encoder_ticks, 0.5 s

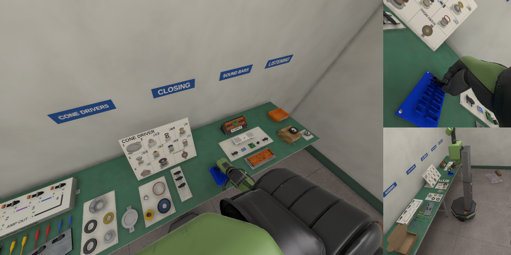R joints -29 27 95 -21 19, 332 -342 52, 16 -18 -97, 99 2 16, 3, tips 14 38 124, 24 55 125, 6 55 125, -10 42 59. Torso joints 907. Base. Camera 119 -34 857, 57 -28 -77, -44 -90 0
1721,2352,3128,1807,2259,3,14,38,124,24,55,125,6,55,125,-10,42,59,907,0,0,2048

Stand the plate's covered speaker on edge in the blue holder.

1735,2337,3091,1830,2244,0,15,44,122,23,53,125,6,52,124,-10,41,60,907,0,0,2048
